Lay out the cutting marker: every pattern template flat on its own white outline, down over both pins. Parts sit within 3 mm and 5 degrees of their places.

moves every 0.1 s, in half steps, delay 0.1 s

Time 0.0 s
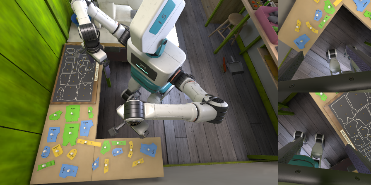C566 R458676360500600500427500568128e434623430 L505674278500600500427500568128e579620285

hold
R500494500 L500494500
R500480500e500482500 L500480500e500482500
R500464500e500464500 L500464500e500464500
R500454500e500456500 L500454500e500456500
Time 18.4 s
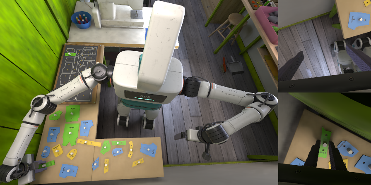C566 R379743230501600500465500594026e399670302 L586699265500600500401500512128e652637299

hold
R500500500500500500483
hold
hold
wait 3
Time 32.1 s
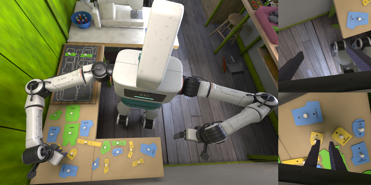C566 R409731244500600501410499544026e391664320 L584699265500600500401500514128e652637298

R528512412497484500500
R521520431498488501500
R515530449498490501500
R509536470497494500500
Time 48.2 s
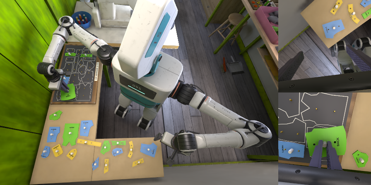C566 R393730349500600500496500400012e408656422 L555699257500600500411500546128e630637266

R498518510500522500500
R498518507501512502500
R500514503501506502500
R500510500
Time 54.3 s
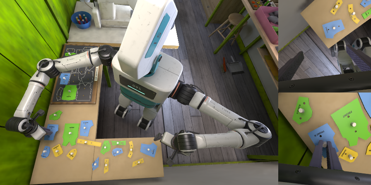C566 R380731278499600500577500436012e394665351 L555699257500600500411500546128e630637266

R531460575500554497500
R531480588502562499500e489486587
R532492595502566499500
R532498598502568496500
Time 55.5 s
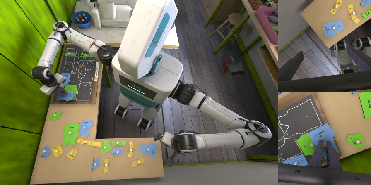C566 R394722340499600499443499418012e402658412 L555699257500600500411500546128e630637266

R493500602502568499500
R487500601502568499500
R485500601502568499500
R480500599500568500500e574494555
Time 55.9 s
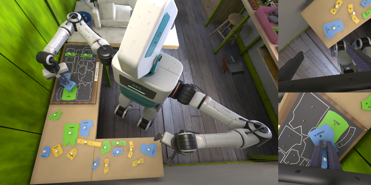C566 R392722362500600500410500457012e417656431 L555699257500600500411500546128e630637266

R476500600500568500500e568502545
R472500598502568499500
R470502595502566499500
R469506588503560500500
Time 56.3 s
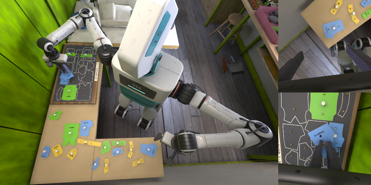C566 R385723387501600499401501515012e435655443 L555699257500600500411500546128e630636266

R471510578501554502500e531502513
R472520564501546502500e525506511
R477528550501536502500e512508505
R484534534501524502500
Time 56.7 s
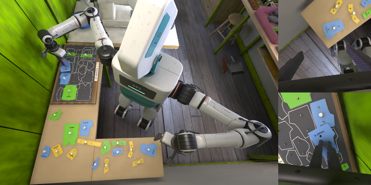C566 R380726400500600500411500546012e440655445 L555699257500600500411500546128e630637266

R489538522500516500500
R495534512500510500500
R497526505
R498514501
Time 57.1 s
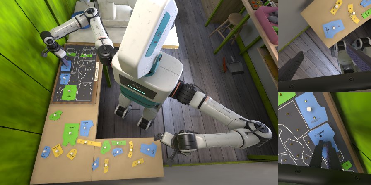C566 R378734405500600500417500556012e441657445 L555699257500600500411500546128e630636266

hold
hold
R502506499
R502514499
R500516500
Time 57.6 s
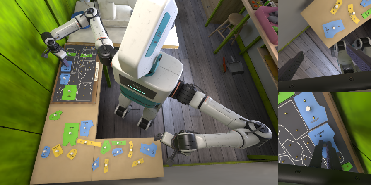C566 R378735405500600500417500555012e440657445 L555699257500600500411500546128e630636266

R500516500
R500514500
R500512500
hold
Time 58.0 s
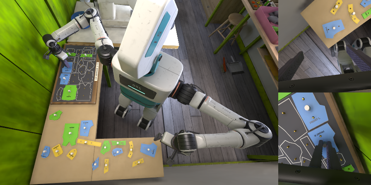C566 R378739405500600500417500555012e440657445 L555699257500600500411500546128e630636266

hold
hold
hold
R500502500500500500514
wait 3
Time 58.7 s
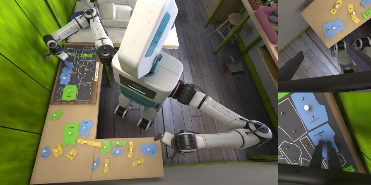C566 R378740405500600500417500555021e440657445 L555699257500600500411500546128e630636266

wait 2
R500498500
R500494500e504506502
R501484494
R503470485500496500500
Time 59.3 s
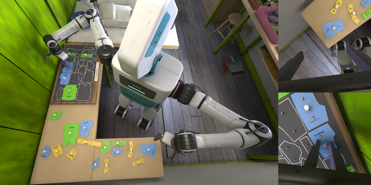C566 R378739405500600500417500555026e440658445 L555699257500600500411500546128e630637266

R505466462500486500500
R506472435502476499500
R507480408502466499500e451500478
R511488387500460500500e436506467
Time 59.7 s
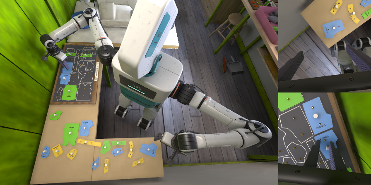C566 R379733396500600500412500547026e437656444 L555699257500600500411500546128e630637266

R510492377500456500500e423506454
R511498375500454500500e419508445
R512500373500454500500
R512500373499454498500
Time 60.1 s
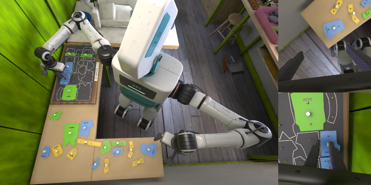C566 R381731370500600501401500516026e420658434 L555699257500600500411500546128e630637266

R511500375497456500500
R511500375497456500500
R512500376500454500500
R511500375498454501500
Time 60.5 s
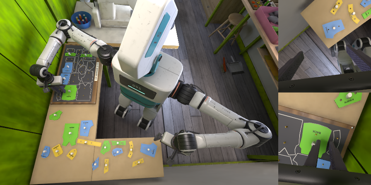C566 R384731342500600500402500481026e403658415 L555699257500600500411500546128e630637266

R511500375498456501500
R512500376498456501500
R512500373497454500500e475502381
R512500373497454500500e486496379
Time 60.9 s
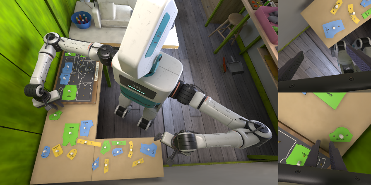C566 R387731315500600501414500449026e393661389 L555699257500600500411500546128e630637266

R511498375498454501500
R512500376498454501500
R511500375498456501500
R511500375498456501500
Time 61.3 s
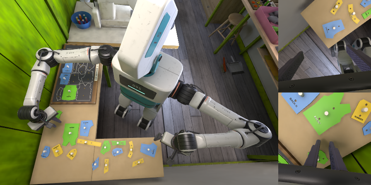C566 R389731287500600500438501422026e392660362 L555699257500600500411500546128e630637266

R511504382498458501500
R509508394498462501500
R506516412498468501500
R503524435497476503500
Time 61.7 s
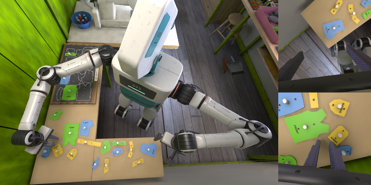C566 R392732261501600501465501406026e401662335 L555699257500600500411500546128e630637266

R500532456497484503500
R498538476498492501500
R500538487498496501500
R499532496
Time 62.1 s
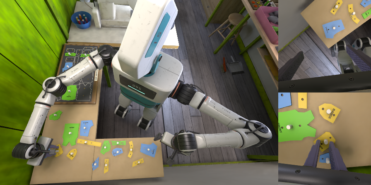C566 R393739250500600501479501402026e410666323 L555699257500600500411500546128e630637266

R499524498
hold
hold
hold
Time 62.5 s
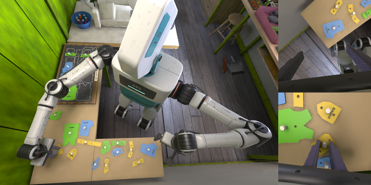C566 R393743250499600500479500402026e410667322 L555699257500600500411500546128e630637266

R500500500499500498483
R500500500
R500500500500500500500
hold
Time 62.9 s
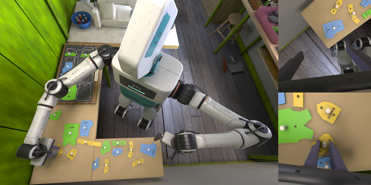C566 R393743250500600499479499402026e410667323 L555699257500600500411500546128e630637266

hold
hold
hold
R500496500500500500497
R500490500500500500497
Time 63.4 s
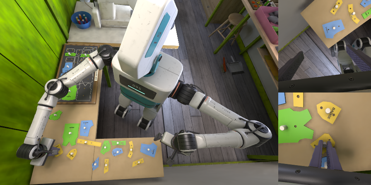C566 R393743250500600500479500402012e410667323 L555699257500600500411500546128e630637266

R501472504500502500497
R500454513500504500497
R499444530500510500505
R501448551502518499500
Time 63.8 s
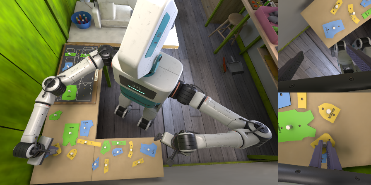C566 R393736252499600499477499403012e408664325 L555699257500600500411500546128e630637266

R501464577502526499500
R502480597502534499500
R499492612500538497500
R498498621500542497500
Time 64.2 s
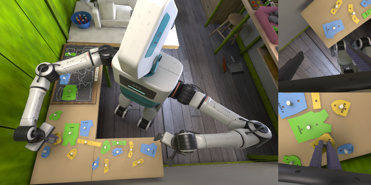C566 R393728273499600499453499412012e395661349 L555699257500600500411500546128e630637266

R499502625503544497500e473494618
R499502625503544497500e484492619
R496502625502542499500
R494502624502542499500
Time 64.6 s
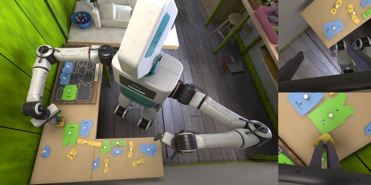C566 R392728297499600499430499429012e391660369 L555699257500600500411500546128e630637266

R492502626503544497500
R492502626503544497500
R491502624502544499500
R490500623502542499500
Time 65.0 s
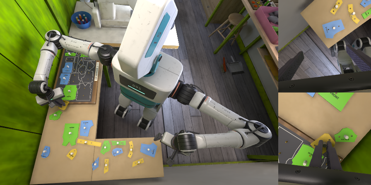C566 R391729324500600499410499456012e395659396 L555699257500600500411500546128e630637266

R490500623502542499500
R488502624502542499500e565498604
R487502622503542500500e573502595
R485500621503544500500
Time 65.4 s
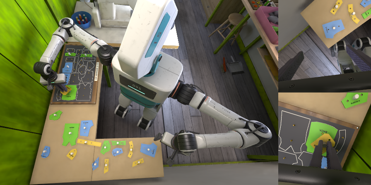C566 R388729354500600499400500491012e412659426 L555699257500600500411500546128e630637266

R484500622502544499500
R481500622500542500500
R481500622501542502500e583498553
R481500622503542500500e573504541
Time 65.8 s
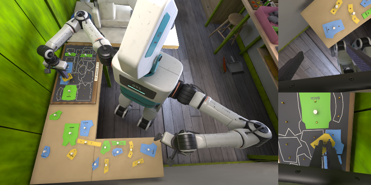C566 R385729378500600499402500520012e426657438 L555699257500600500411500546128e630637266

R480500620502542499500e565504532
R479500619500542500500e559498524
R479502610501538502500e549498519
R482504598503534500500e533502512
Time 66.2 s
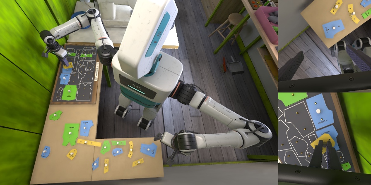C566 R380729405500600499413500550012e442658446 L555699257500600500411500546128e630636266

R484510581503528500500
R487516563501522502500
R490518545501516502500
R493518529500512500500
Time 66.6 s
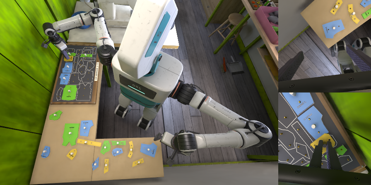C566 R377731421500600500425500566012e447658448 L555699257500600500411500546128e630636266

R494516515
R498514507
R500508503
hold
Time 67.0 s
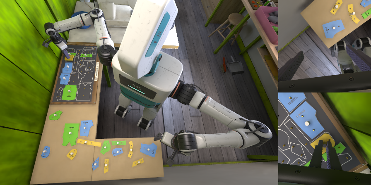C566 R377735424500600500428500569012e447659448 L555699257500600500411500546128e630636266

hold
R502506499500502500500
R502512499
R499514498
R499516498
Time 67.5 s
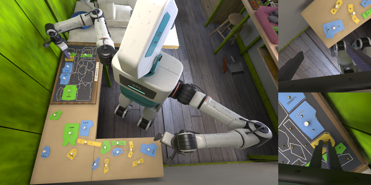C566 R377736424500600500428500570012e447660448 L555699257500600500411500546128e630636266

R500514500
R500512500
hold
hold
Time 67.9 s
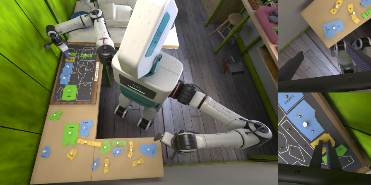C566 R376739424500600500428500570012e447660448 L555699257500600500411500546128e630636266

hold
hold
R500502500500500500514
hold
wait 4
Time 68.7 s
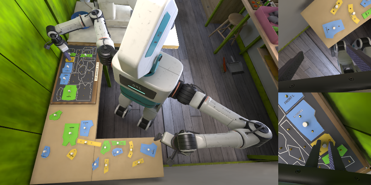C566 R376740424500600500428500570026e447660448 L555699257500600500411500546128e630636266

R500496500
R500494500
R503484495500498500500e500500500
R504470483500494500500e504496502
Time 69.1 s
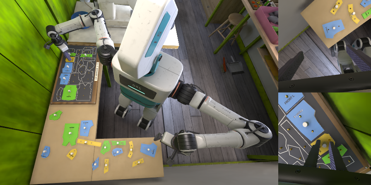C566 R377739424500600500428500569026e447660448 L555699257500600500411500546128e630637266

R508466462500484500500e497492500
R515472436500472500500e489492499
R523480411500462500500e481492492
R529486391500456500500e472496492
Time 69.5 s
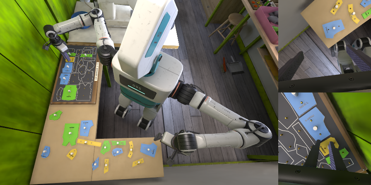C566 R378733416500600500420500560026e446659447 L555699257500600500411500546128e630637266

R534492381500450500500e459498485
R536498380500448500500e451500481
R540500382499448498500e439504473
R543500382499450498500e432504465
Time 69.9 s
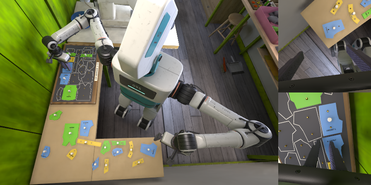C566 R386731391499600501404499527026e438658444 L555699257500600500411500546128e630637266

R545500382499450498500e425502456
R548502382499448498500e419502445
R550500384499448498500e415504435
R554500386499450498500
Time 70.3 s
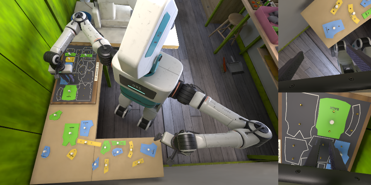C566 R396731364500600501401500488026e421659434 L555699257500600500411500546128e630637266

R556500386497450500500
R558500388497448500500
R562500389499448498500
R565500390499448498500
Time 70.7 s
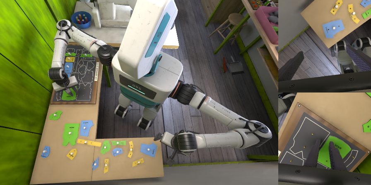C566 R408731339499600500413500451026e403659414 L555699257500600500411500546128e630637266

R566500391499450498500
R568500394497450500500e466500362
R574500398497448500500
R574498398498448501500
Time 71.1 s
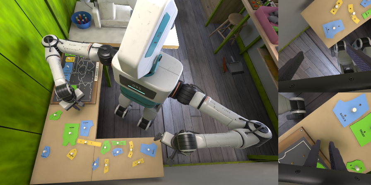C566 R423731316500600500438500421026e392660384 L555699257500600500411500546128e630637266

R577500398500448500500
R579500401499448498500
R582500404499450498500e535496375
R584500407499450498500
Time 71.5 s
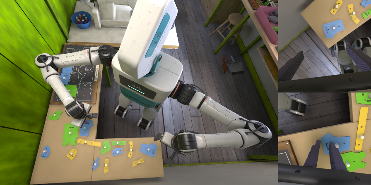C566 R439731293499600501474501403026e394661352 L555699257500600500411500546128e630637266

R587500408497448500500
R588500409497448500500
R590500411499448498500
R591500412499448498500
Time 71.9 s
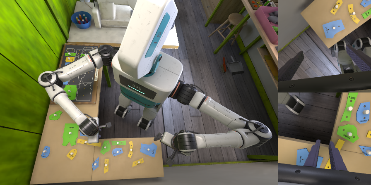C566 R458731273499600501513501401026e407660326 L555699257500600500411500546128e630637266

R589502419497452500500
R579508430497458500500
R564516442496464498500
R550524456496472498500
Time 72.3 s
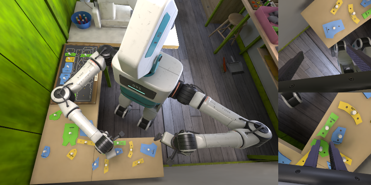C566 R478731256499600501548501412026e425661309 L555699257500600500411500546128e630637266

R533532470499482498500
R519536482499490498500
R508536491
R503532497
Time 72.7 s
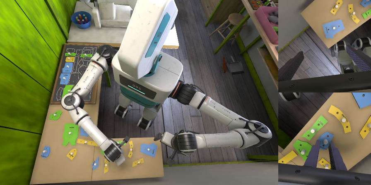C566 R486738249500600501561500421026e435665303 L555699257500600500411500546128e630637266

R500522500498500501500
R500510500
R500502500
hold
